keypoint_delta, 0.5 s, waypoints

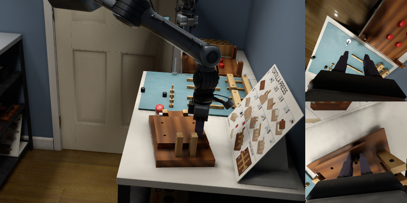R 202 688 1149, 0 100 0, -18 0 -98, 24. L 197 558 1838, 0 100 0, 94 0 34, 46. Base. Camera 759, 2 45 89, 100 -5 0

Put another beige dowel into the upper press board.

R498461508499499500499499500 L500500500 B500500500
